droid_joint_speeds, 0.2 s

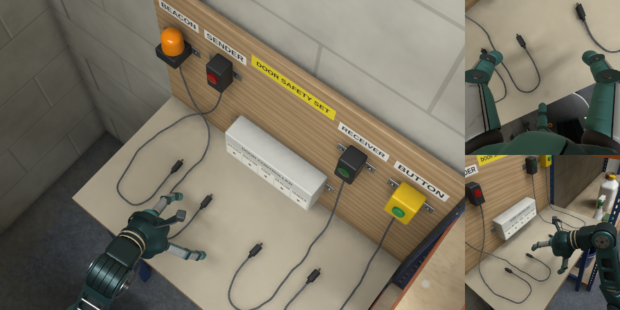R joints 9 12 142 31 -94 143, 488 0 91, 49 -3 -87, -67 -65 -35, 141, tips 0 -79 153, 68 39 153, -68 40 153. Torso joints 590. Camera 343 -395 1363, 26 32 -91, 76 -65 -1

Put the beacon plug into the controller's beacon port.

[0.44, 0.23, -0.19, 0.70, 0.29, -0.08, 0.18, 0.000, 0.026, 0.001, -0.029, -0.017, 0.002, 0.029, -0.017, 0.001, 0.000]
